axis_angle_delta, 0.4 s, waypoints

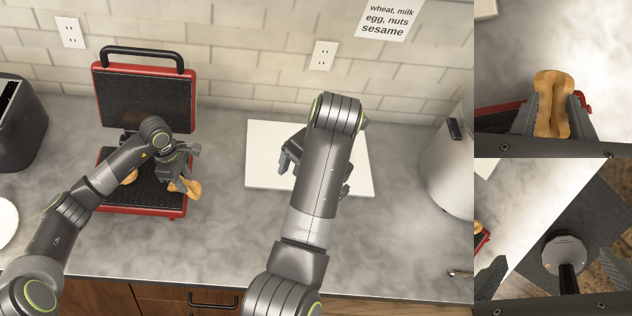R 609 76 466, 0 0 -100, 0 -100 0, 110. L 566 403 125, 18 -31 -93, -86 -50 0, 33. Camera 197 -105 1137, 43 39 -81, 74 -67 8

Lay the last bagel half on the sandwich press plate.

right position: 0.0 0.0 0.0
left position: -1.8 8.4 -1.0; rotation: 0.92 0.39 0.01 1.0; gripper: 3.2
